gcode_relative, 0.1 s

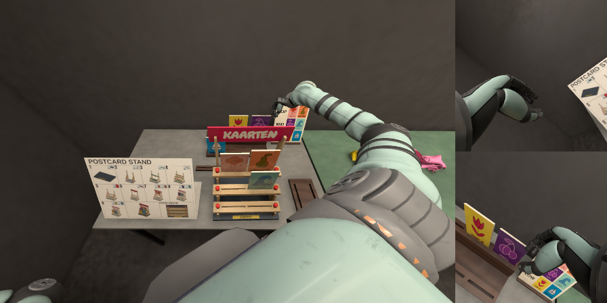R 492 -554 272, 12 23 -97, 87 -50 -1, 24, tips 12 21 105, 18 57 106, 4 58 105. L 402 423 442, 49 -13 -86, -83 23 -51, 20, tips 12 -23 105, 20 -56 106, 5 -56 106. Base. Head -30 50. Camera 61 -39 739, 55 -32 -77, -50 -87 0

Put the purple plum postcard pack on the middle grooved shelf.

T1 G91 G1 X17.2 Y-0.1 Z-5.0 A0.0 B0.0 C0.0 S23.9
T2 G91 G1 X0.4 Y-0.1 Z-0.1 A0.0 B0.0 C0.0 S19.9
